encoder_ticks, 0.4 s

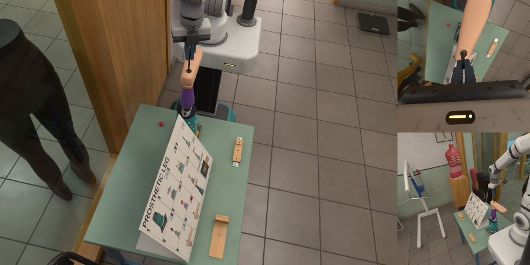R joints 3 -5 132 0 54 155, 380 -19 456, 0 0 -100, -37 93 0, 4. Torso joints 596. Base. Camera 1109 108 1105, -56 -5 -82, -19 98 6
2085,1986,3546,2044,2661,3815,4,596,0,0,2048

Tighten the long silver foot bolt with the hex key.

2085,1986,3537,2044,2676,3750,0,596,0,0,2048
